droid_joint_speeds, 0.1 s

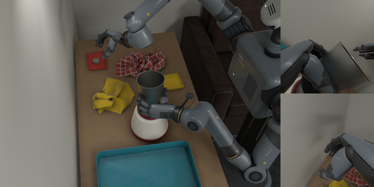R joints 130 58 -119 85 -104 81 -39, 681 -237 346, 62 -3 -78, 9 -99 12, 48, tips 17 14 123, 26 79 124, 6 79 124, -13 40 66. L joints 14 18 -24 134 26 -55 90, 535 -17 270, 15 -97 -19, -99 -16 5, 90, tips 16 24 117, 27 -83 125, 6 -82 126, -16 -83 121. Torso joints 590. Camera 769 745 1241, -16 -62 -77, -97 24 1

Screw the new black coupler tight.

[-0.02, 0.11, -0.03, -0.08, -0.14, -0.19, 0.05, 0.50, 0.000, 0.000, 0.000, 0.000, 0.000, 0.000, 0.000, 0.000, 0.000, 0.000, 0.000, 0.000, -0.25, 0.02, -0.26, -0.16, -0.14, 0.54, -0.03, 0.22, 0.000, 0.000, 0.000, 0.000, 0.000, 0.000, 0.000, 0.000, 0.000, 0.000, 0.000, 0.000, -0.002]
